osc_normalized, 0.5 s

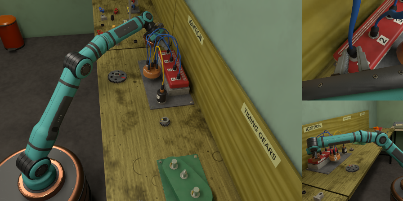R 910 516 971, 58 -50 -65, -64 -77 3, 19. Camera 513 -836 1884, 16 69 -71, 98 -19 3

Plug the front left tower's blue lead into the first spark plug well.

[0.009, -0.006, -0.072, 0.026, 0.023, 0.000, 1.00]
